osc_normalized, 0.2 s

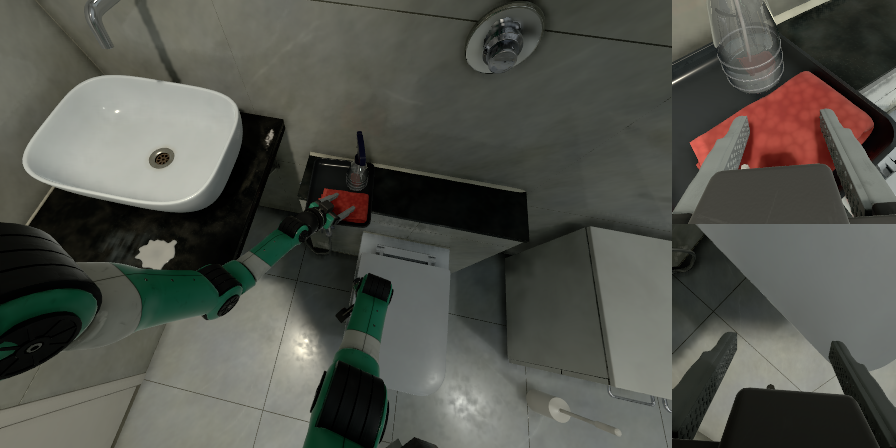R 331 63 668, 0 0 -100, 0 -100 0, 80. L 435 359 701, 78 25 -57, 30 -95 0, 61. Base. Camera 228 48 1465, 18 31 -93, 87 -50 0

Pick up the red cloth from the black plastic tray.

[0.000, 0.000, 0.000, 0.000, 0.000, 0.000, -1.00, 0.007, 0.000, -0.099, 0.000, 0.000, 0.000, -0.53, 0.000, 0.000, 0.000]
